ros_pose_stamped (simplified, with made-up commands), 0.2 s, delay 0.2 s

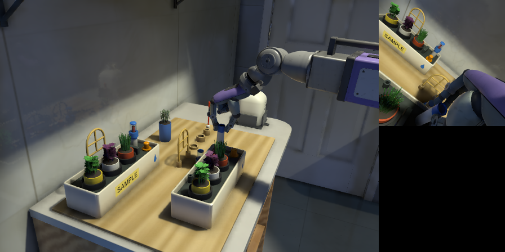R 689 79 154, 2 0 -100, 96 28 2, 14, tips 15 33 122, 24 62 122, 6 63 122, -8 29 64, -17 31 56. Camera 230 766 519, 59 -70 -41, -75 -66 3
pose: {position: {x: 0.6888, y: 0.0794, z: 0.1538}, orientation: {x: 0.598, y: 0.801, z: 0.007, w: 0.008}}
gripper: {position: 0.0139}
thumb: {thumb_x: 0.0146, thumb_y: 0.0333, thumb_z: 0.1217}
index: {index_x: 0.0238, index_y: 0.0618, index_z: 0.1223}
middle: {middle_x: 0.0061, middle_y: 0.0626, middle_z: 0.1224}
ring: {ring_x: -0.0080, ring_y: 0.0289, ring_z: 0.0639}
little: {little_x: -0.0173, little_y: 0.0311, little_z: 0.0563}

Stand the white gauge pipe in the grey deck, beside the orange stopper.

pose: {position: {x: 0.6886, y: 0.0795, z: 0.1173}, orientation: {x: 0.598, y: 0.801, z: 0.007, w: 0.008}}
gripper: {position: 0.0000}
thumb: {thumb_x: 0.0150, thumb_y: 0.0417, thumb_z: 0.1192}
index: {index_x: 0.0232, index_y: 0.0588, index_z: 0.1216}
middle: {middle_x: 0.0060, middle_y: 0.0574, middle_z: 0.1203}
ring: {ring_x: -0.0086, ring_y: 0.0292, ring_z: 0.0626}
little: {little_x: -0.0167, little_y: 0.0311, little_z: 0.0570}
